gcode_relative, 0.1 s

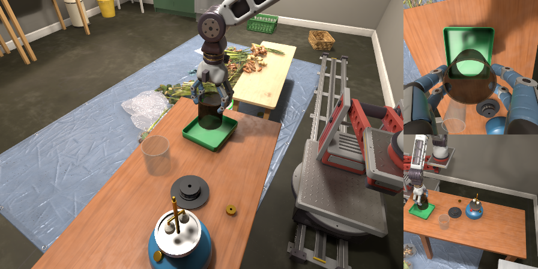R 352 -626 870, 0 0 -100, 15 99 0, 72, tips 18 -46 147, 18 42 147, -18 42 147, -18 -45 146. Camera 956 -406 1337, -67 -28 -69, -40 92 1

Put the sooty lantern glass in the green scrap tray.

G91 G1 X-6.0 Y-0.7 Z-5.8 A0.3 B0.0 C-1.1 S57.3
